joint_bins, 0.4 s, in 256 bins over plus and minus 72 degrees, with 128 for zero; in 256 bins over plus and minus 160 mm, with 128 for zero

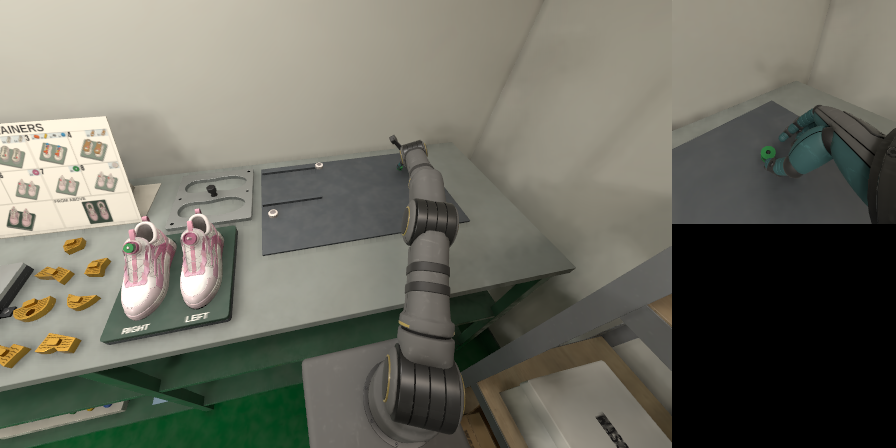R joints 23 59 4 45 -25 29 79, 721 -262 857, 56 19 -81, 31 -95 0, 18, tips 12 18 105, 13 61 106, 6 37 62. Torso joints 420. Base. Head -12 48. Camera 17 142 1390, 65 -14 -74, -21 -98 0

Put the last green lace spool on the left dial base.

128 127 128 129 128 127 129 58 128 128 128 128 128 128 128 128 128 128 128 128 128 128 128
